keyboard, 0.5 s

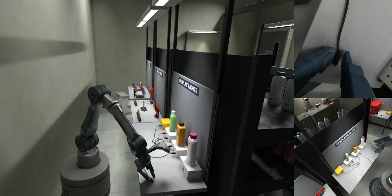R 43 748 878, 33 94 12, 87 -35 34, 19. Base. Camera 776, 0 29 96, 100 -2 0

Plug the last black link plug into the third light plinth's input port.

> d3 f17 w2 x5
